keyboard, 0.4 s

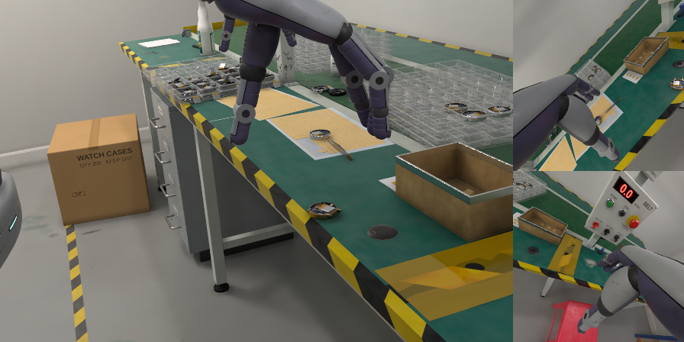R 31 176 544, 0 100 0, 100 0 6, 106, tips 16 -12 136, 28 115 137, 6 116 138, -18 116 134. L -15 196 1131, 0 100 0, -100 0 -6, 106, tips 17 12 136, 28 -115 137, 6 -116 138, -18 -116 134. Camera 1190, -3 37 93, 100 9 0

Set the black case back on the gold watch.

R> x7 middle 0 -31 -3 ring 2 -26 0
